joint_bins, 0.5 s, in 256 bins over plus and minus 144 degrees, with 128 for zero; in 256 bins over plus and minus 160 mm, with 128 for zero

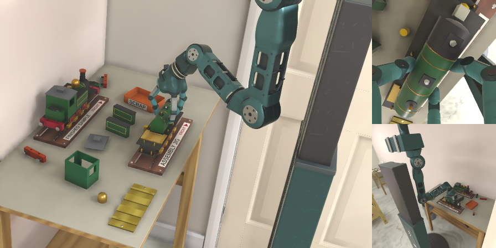R joints 32 -10 121 19 -75 152, 350 -124 96, 1 0 -100, -100 4 -1, 50, tips 0 -37 152, 27 16 151, -27 16 151. Torso joints 833. Base. Camera 11 1374 1013, 15 -84 -52, -96 -25 12

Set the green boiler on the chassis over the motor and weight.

128 128 127 128 129 128 61 128 128 128 128 128 128 128 128 128 128 128 128 128
